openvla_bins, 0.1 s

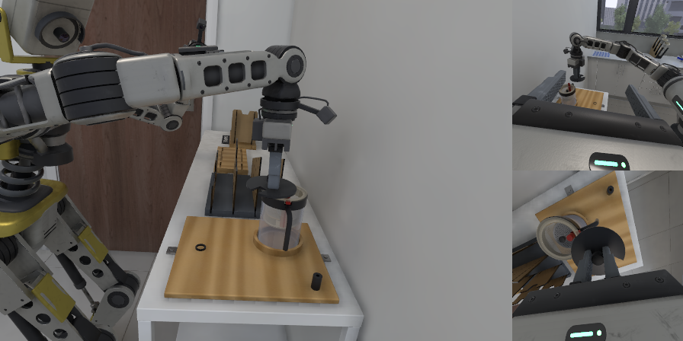R 35 17 606, -5 94 35, -11 34 -93, 20. L -147 -297 846, 22 43 -88, -98 13 -18, 110. Base. Camera 411, 10 -93 -35

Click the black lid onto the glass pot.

130 126 131 130 114 123 26 128 128 128 128 128 128 255 128 128 128
